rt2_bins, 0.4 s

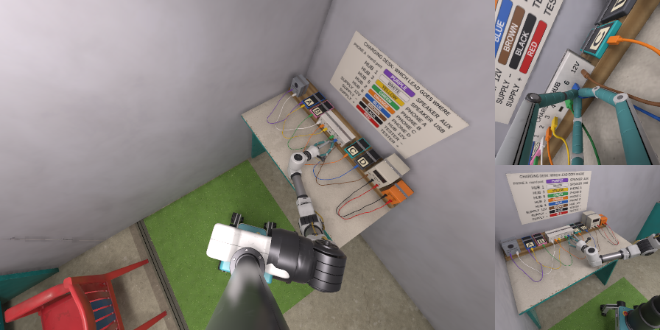R 704 -348 58, 70 -68 -20, -14 14 -98, 0, tips 0 -4 201, 6 4 201, -5 3 201. Base. Camera 28 11 1142, 35 9 -93, 24 -97 0

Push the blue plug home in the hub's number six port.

0 130 125 129 127 128 129 213 128 128 128 128 128 128 128 128 128 128 128 128
